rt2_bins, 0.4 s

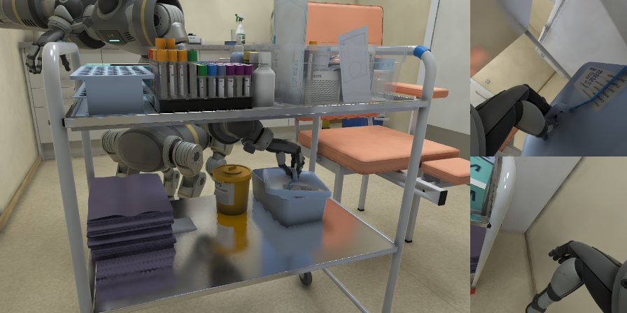R 597 28 837, -1 0 -100, 100 0 -1, 81, tips 13 -10 103, 18 89 104, 3 90 105, -11 90 102, -24 88 86. L 441 724 582, -16 31 -94, 39 -85 -35, 0, tips 13 -31 103, 17 -41 104, 4 -39 105, -10 -49 102, -24 -39 91. Camera 1286 944 910, -86 -41 -31, -43 90 1

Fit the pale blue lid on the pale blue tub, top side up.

0 128 128 128 128 128 128 0 128 128 128 128 128 128 128 128 128 128 128 128 128 128 128 83 110 126 127 153 175 255 128 128 128 128 128 128 128 128 128 128 128 128 128 128 128
